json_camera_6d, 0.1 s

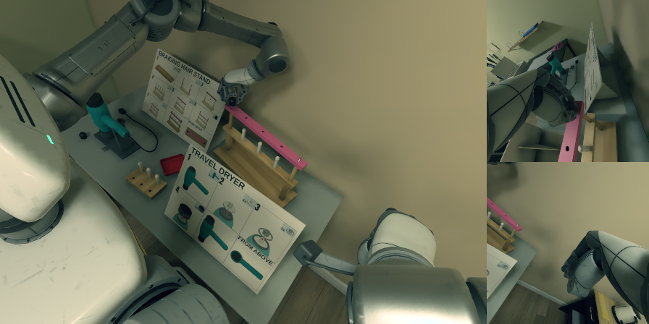R 204 143 403, 11 52 85, 65 -68 33, 0, tips 23 48 87, 19 51 134, 6 47 80, -10 43 71. L -37 -221 891, -13 59 80, 97 24 -2, 18, tips 16 -34 134, 26 -68 136, 7 -68 135, -11 -46 60. Base. Camera 861, 11 -61 -78
{"right": {"position": [0.204, 0.143, 0.403], "rotation": [-0.751, -0.511, 0.417, 0.650, -0.683, 0.333], "gripper": 0.000, "thumb": [0.023, 0.048, 0.087], "index": [0.019, 0.051, 0.134], "middle": [0.006, 0.047, 0.080], "ring": [-0.010, 0.043, 0.071]}, "left": {"position": [-0.037, -0.221, 0.891], "rotation": [0.202, -0.772, 0.602, 0.971, 0.240, -0.018], "gripper": 0.018, "thumb": [0.016, -0.034, 0.134], "index": [0.026, -0.068, 0.136], "middle": [0.007, -0.068, 0.135], "ring": [-0.011, -0.046, 0.060]}, "base": [0.000, 0.000, 0.000]}

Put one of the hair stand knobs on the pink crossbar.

{"right": {"position": [0.204, 0.143, 0.403], "rotation": [-0.751, -0.511, 0.418, 0.650, -0.683, 0.334], "gripper": 0.000, "thumb": [0.023, 0.048, 0.087], "index": [0.019, 0.051, 0.135], "middle": [0.006, 0.047, 0.080], "ring": [-0.011, 0.043, 0.072]}, "left": {"position": [-0.037, -0.220, 0.893], "rotation": [0.202, -0.772, 0.602, 0.971, 0.240, -0.018], "gripper": 0.003, "thumb": [0.018, -0.050, 0.129], "index": [0.024, -0.058, 0.132], "middle": [0.007, -0.062, 0.132], "ring": [-0.011, -0.045, 0.061]}, "base": [0.000, 0.000, 0.000]}
